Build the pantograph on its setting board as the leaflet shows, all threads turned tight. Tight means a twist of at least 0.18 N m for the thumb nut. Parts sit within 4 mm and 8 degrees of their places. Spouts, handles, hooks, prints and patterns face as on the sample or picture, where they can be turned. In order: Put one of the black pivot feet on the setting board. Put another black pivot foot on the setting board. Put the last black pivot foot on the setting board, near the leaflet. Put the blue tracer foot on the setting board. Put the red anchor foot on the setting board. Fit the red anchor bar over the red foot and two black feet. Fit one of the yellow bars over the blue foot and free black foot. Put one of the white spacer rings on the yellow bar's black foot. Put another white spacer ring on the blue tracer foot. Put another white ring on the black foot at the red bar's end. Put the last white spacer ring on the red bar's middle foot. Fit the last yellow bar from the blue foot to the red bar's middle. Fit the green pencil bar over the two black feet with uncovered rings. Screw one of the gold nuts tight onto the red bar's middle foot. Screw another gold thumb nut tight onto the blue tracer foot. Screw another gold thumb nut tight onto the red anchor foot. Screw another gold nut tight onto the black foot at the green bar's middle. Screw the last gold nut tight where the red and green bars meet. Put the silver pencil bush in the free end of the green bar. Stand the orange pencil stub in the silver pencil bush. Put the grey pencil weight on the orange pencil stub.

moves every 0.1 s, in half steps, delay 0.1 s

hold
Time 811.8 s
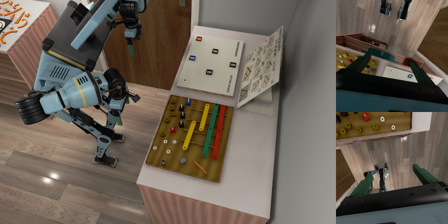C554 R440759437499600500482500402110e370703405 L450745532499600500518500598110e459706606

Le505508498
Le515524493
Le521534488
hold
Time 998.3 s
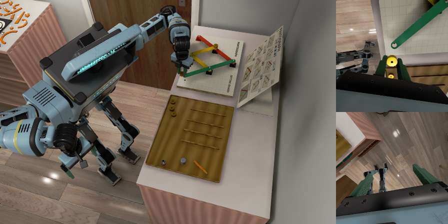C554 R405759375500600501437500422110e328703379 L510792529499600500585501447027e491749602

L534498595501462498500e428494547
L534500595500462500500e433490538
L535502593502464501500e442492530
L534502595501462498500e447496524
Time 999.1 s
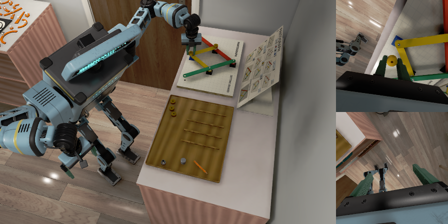C554 R405759375500600501437500422110e328704379 L524793571499600499600501502027e464745618

L510516525501488498500
L503510510500494500500
hold
L501500498
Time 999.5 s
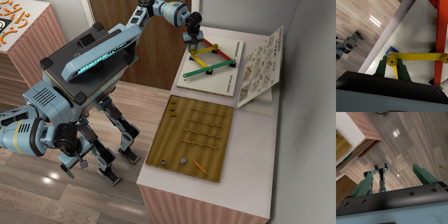C554 R405759375499600501437500422110e328704379 L527796578499600500599501513027e462744619

hold
hold
hold
L500502500
L501506498
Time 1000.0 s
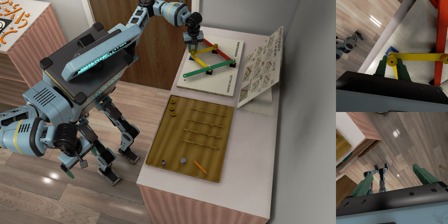C554 R405759375499600501437500422110e328704379 L527796577499600500599501513027e462744619

L501510498
L500514500
hold
hold
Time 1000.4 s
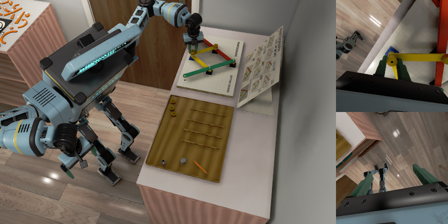C554 R405759375500600501437500422110e328703379 L527798577499600500599501513027e463744619

hold
L500504500e497508503
L499500502
hold
L498504499
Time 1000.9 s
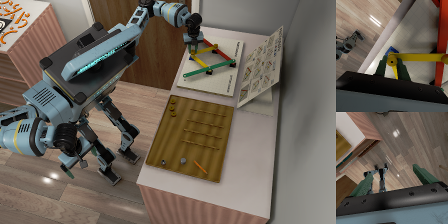C554 R405759375499600501437500422110e328703379 L527798577499600500599501513027e462745619

L500506500
L500506500
hold
hold
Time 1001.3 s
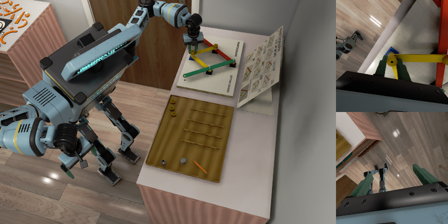C554 R405759375499600501437500422110e328703379 L527799577499600500599501513027e462745619

L500500500500544500506
L500500500500590500500e500504500
L501500498500606500500
L501500498500606500500e499508502
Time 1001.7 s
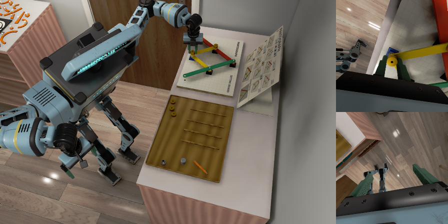C554 R405759375499600501437500422110e328703379 L527799577499600500598501481027e462745619

L501500498498608499500
L501500498498608499500
L500500500500608500500e497504501
L501500498500608500500
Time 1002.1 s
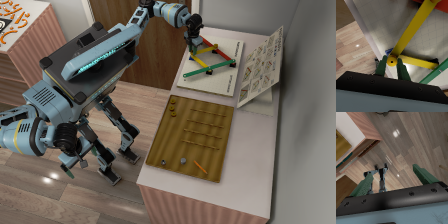C554 R405759375499600501437500422110e328703379 L527799577499600500554501416027e463745619

L501500498498608499500e500506500
L500500500498608499500
L500500500498608499500e497504501
L501500498500608500500
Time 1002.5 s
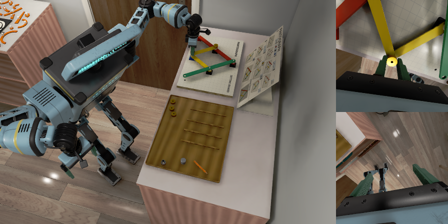C554 R405759375499600501437500422110e328703379 L527799577499600500476500403027e463746619

L501500498500608500500e503506499
L501500498500608500500
L500500500498608499500
L500500500498608499500e500504500
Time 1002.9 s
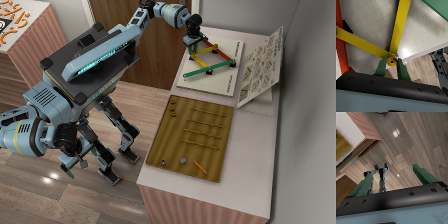C554 R405759375499600501437500422110e328704379 L527799577499600501413499450027e463747619

L500500500500608500500
L501500498500606500500e499508502
L501500498500608500500
L500500500500608500500
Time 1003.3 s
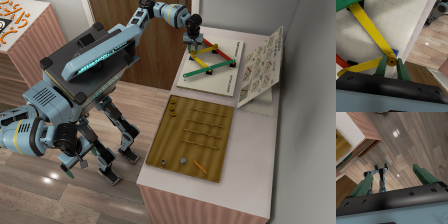C554 R405759375499600501437500422110e328703379 L527799577499600500404499528027e463748619

L500500500500606500500e497504501
L500500500500606500500
L501500498500608500500e500504500
L501500498500608500500
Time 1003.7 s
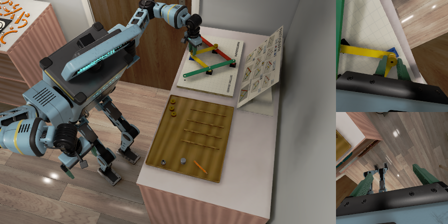C554 R405759375499600501437500422110e328703379 L527799577499600500454499589027e463748619

L500500500500608500500e500504500
L500500500500600500500
L502500501500562500500
hold
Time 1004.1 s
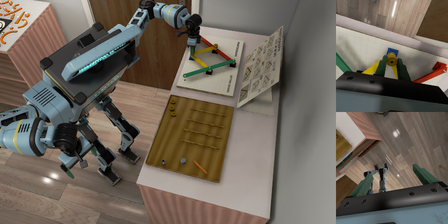C554 R405759375499600501437500422110e328704379 L527799577499600500531500595027e463748619

L501500498500504500500
hold
hold
L500500500498496499510
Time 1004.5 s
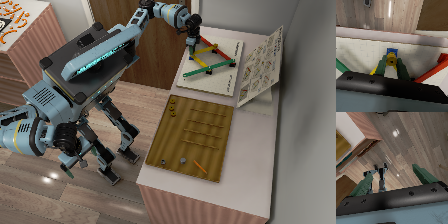C554 R405759375499600501437500422110e328704379 L527799577499600501541500591027e463748619

L500500500498484499508
L500500500500450500500e503504499
L500500500500414500500
L500500500500396500500e500498500
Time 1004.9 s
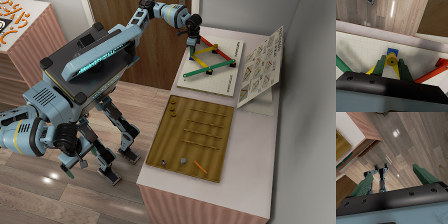C554 R405759375499600501437500422110e328704379 L527799577499600500524500597035e463748619

L500500500500394500500
L500500500500392500500e503502499
L500500500500392500500
L500500500500392500500
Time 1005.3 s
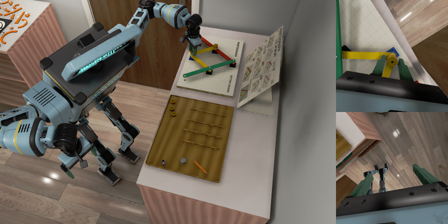C554 R405759375499600501437500422110e328704379 L527799577499600500448499585035e463748619

L500500500500394500500e500498500
L500500500500394500500
L500502500500394500500e497500501
L500500500500394500500
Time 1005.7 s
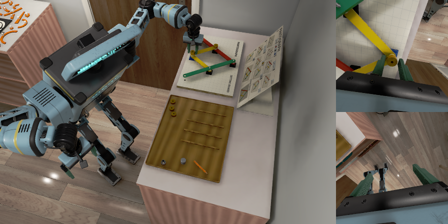C554 R405759375499600501437500422110e328704379 L527799577499600500402499521035e463747619

L500500500500392500500e497500501
L500500500500394500500
L500500500500394500500e500500500
L500500500500394500500
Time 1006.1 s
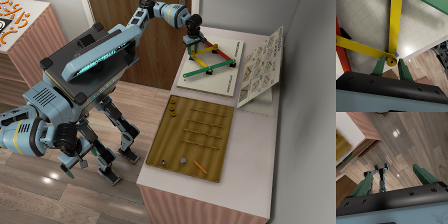C554 R405759375499600501437500422110e328704379 L527799577499600500417499445035e463747619

L500500500500392500500e500500500
L500500500500392500500
L500500500500392500500e500500500
L500500500500394500500
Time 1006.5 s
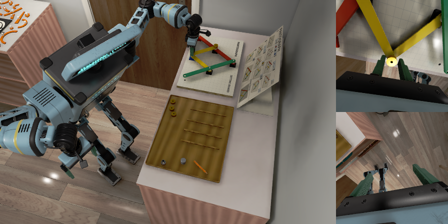C554 R405759375499600501437500422110e328704379 L527799577499600500482500402035e463746619

L500500500500392500500
L500500500500394500500e497498501
L500500500500394500500
L500500500500394500500e500500500
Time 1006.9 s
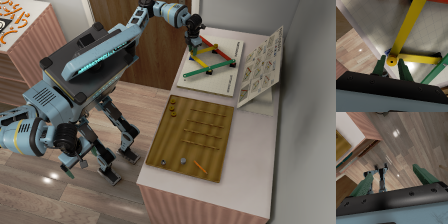C554 R405759375499600501437500422110e328703379 L527799577499600500559500419035e462745619

L500500500500394500500
L500500500500394500500e500500500
L500500500499394502500
L500500500499392502500e503498499
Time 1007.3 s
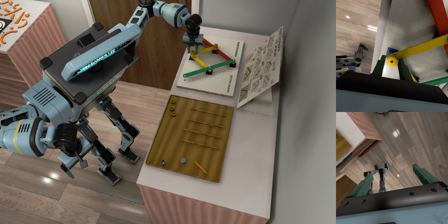C554 R405759375499600501437500422110e328703379 L527799577500600500599500486035e462745619

L500500500500398500489
L500500500500428500500
L500500500500468500500
L500500500500528500500e503504499
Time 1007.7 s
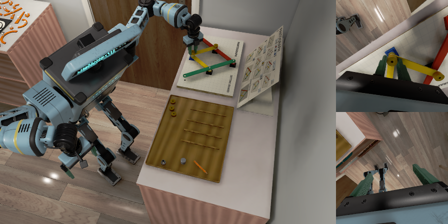C554 R405759375499600501437500422110e328703379 L527799577499600500585501553027e462744619

L500500500500582500500
L500500500500606500496e503506499
L500500500500610500500
L500500500500610500500e503504499
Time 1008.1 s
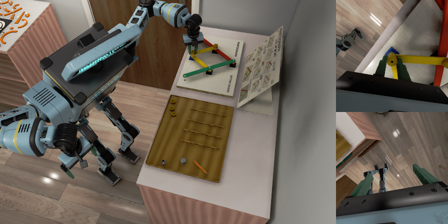C554 R405759375499600501437500422110e328704379 L527799577499600500600501509027e462745619

L500500500500610500500
L502500501501608498500e499510502
L502500501501608498500
L502500501500610500500
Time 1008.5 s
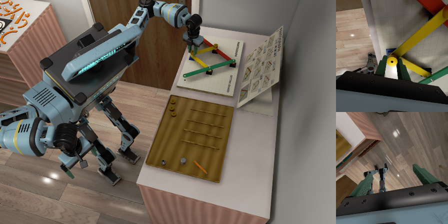C554 R405759375499600501437500422110e328703379 L527799577499600500575501434027e462746619

L500500500500610500500e500504500
L501500498501610498500
L501500498499612497500e497508501
L502500501498610499500
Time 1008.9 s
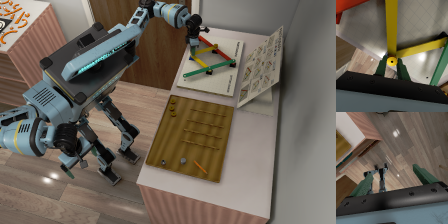C554 R405759375499600501437500422110e328703379 L527799577499600501502501400027e463746619

L502500501500610500500
L503500499500610500500e503502499
L501500498500610500500
L501500498498610499500e500506500
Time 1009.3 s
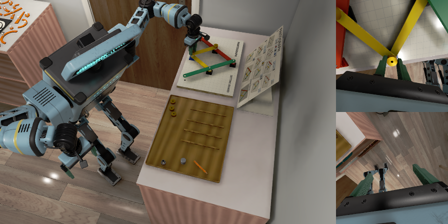C554 R405759375499600501437500422110e328704379 L527799577499600500428499431027e463746619

L500500500498610499500
L501500498498608499500e500504500
L501500498500610500500
L501500498500610500500e503506499
